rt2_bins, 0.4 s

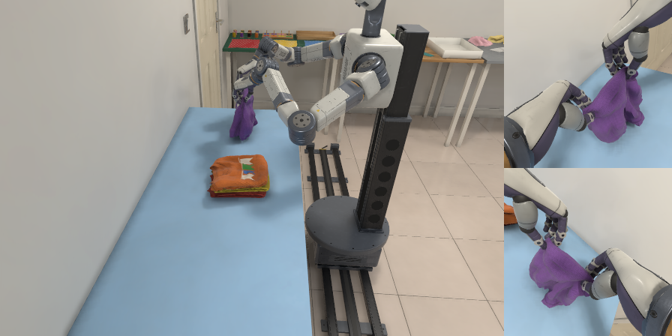R 563 -72 193, 3 19 -98, 94 32 10, 4, tips 16 40 123, 21 59 126, 4 59 125, -13 53 122, -28 56 109. L 560 49 192, 5 -21 -98, -92 37 -13, 4, tips 15 -40 123, 21 -59 126, 4 -59 125, -12 -53 122, -27 -55 109. Base. Camera 428 1546 816, 5 -83 -55, -100 -7 1

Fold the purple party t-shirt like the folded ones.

0 132 128 153 130 127 129 255 128 128 128 128 128 128 128 128 128 128 128 128 128 128 128 133 128 153 128 132 130 255 128 128 128 128 128 128 128 128 128 128 128 128 128 128 128 128 128 128
